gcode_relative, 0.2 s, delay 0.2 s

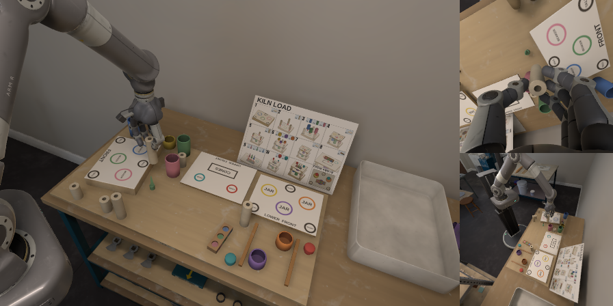R 548 280 1032, 0 0 -100, 0 100 0, 29, tips 0 -25 176, 30 18 177, 0 27 179, -30 18 177. Base. Camera 174 -448 1711, 54 50 -67, 73 -68 8

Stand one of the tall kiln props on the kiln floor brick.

G91 G1 X-2.1 Y14.3 Z-16.1 A0.1 B0.1 C0.0 S13.6
M100 (middle) 0.0 1.7 0.8
